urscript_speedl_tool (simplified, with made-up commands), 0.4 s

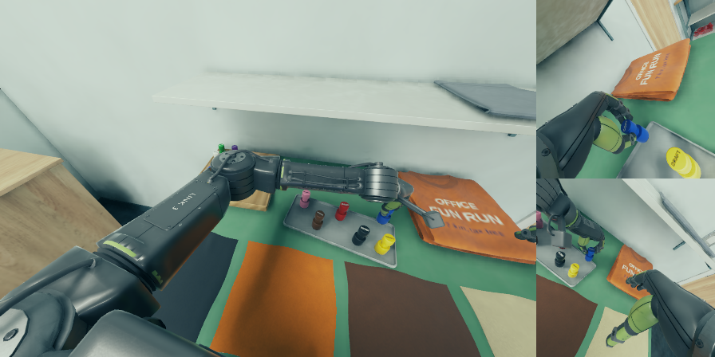R 439 286 111, 0 100 0, 31 0 95, 96, tips 15 -12 123, 21 106 124, 4 106 125, -13 107 122, -28 104 102. L 353 413 329, 21 97 14, -81 25 -54, 20, tips 15 -26 124, 24 -61 125, 6 -61 125, -10 -42 56, -22 -41 51. Base. Head 18 42. Camera 509, 0 67 74, 100 0 0

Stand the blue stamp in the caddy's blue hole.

right: speedl(in_tool([0.000, 0.001, 0.001, 0.00, 0.00, 0.00]), a=5)
right: rq_move(0)
right: set_thumb([0.000, 0.000, 0.000])
right: set_index([0.000, 0.000, 0.000])
right: set_middle([0.000, 0.000, 0.000])
right: set_ring([0.000, 0.000, 0.000])
right: set_little([0.000, 0.000, 0.000])
left: speedl(in_tool([-0.142, -0.031, -0.005, 0.04, -0.07, -0.21]), a=5)
left: rq_move(240)
left: set_thumb([0.000, 0.000, 0.000])
left: set_index([0.000, 0.000, 0.000])
left: set_middle([0.000, 0.000, 0.000])
left: set_ring([0.001, -0.004, -0.001])
left: set_little([0.000, 0.000, 0.000])
set_base([0.000, 0.000, 0.000])
set_head([0.00, 0.00])
